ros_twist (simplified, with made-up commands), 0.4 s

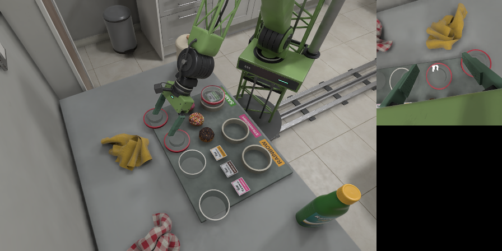R 833 -133 139, 51 -22 -83, -41 -91 -2, 104. Camera 1205 221 834, -48 -32 -82, -55 84 0

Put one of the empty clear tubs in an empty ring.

twist: {linear: {x: 0.004, y: 0.140, z: 0.013}, angular: {x: -0.04, y: -0.01, z: 0.71}}
gripper: {position: 0.104}
